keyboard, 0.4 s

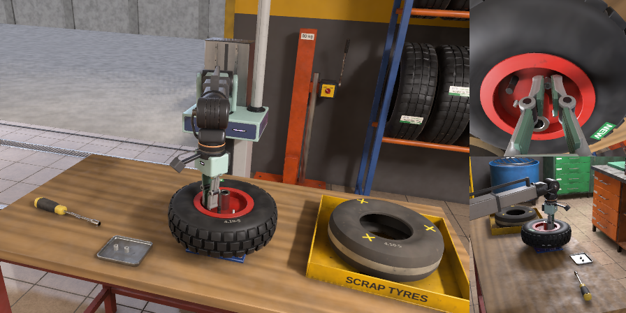R -38 459 794, 0 100 0, -63 0 78, 9. Base. Camera 586, 2 39 92, 100 -5 0

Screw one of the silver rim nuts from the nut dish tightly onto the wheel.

> e30 z15
